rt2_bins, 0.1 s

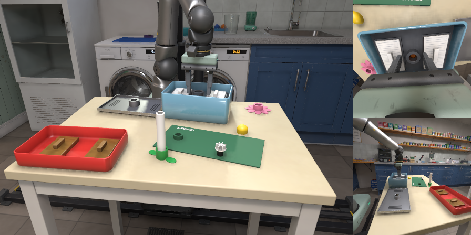R 400 179 85, 0 0 -100, -13 -99 0, 57. Camera 1230 224 360, -90 -13 -41, -14 99 -1

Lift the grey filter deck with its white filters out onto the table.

0 128 128 128 128 128 128 217
